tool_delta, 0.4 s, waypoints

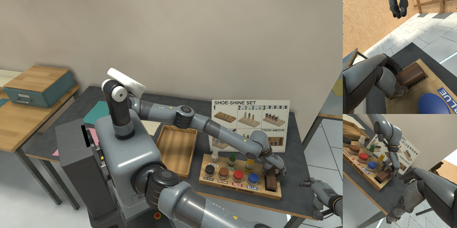R 511 819 410, 1 98 17, 7 -17 98, 96, tips 17 -13 122, 29 106 123, 6 107 125, -18 107 121. L 458 931 592, -3 100 -9, -96 0 27, 41, tips 17 -19 124, 26 -76 125, 6 -76 124, -14 -43 56. Base. Camera 994, -2 66 75, 100 3 0

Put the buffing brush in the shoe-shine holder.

R500500500t500500500 L499500509500500500486t501480496i499510499m500510498r500500500 B500500500
